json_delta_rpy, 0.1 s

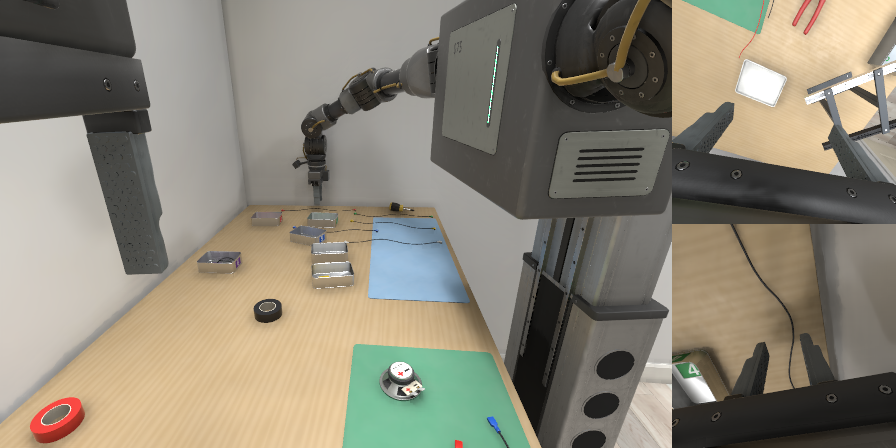R 389 -734 41, 1 0 -100, -17 -98 0, 37. L 448 426 354, 0 0 -100, 0 100 0, 110. Base. Camera 346 537 433, -2 -93 -36, -100 3 -3

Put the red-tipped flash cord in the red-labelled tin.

{"right": {"position": {"x": -1.3, "y": -1.7, "z": -1.6}, "rotation": {"roll": -0.4, "pitch": 0.2, "yaw": -0.5}, "grip": 0.32}}
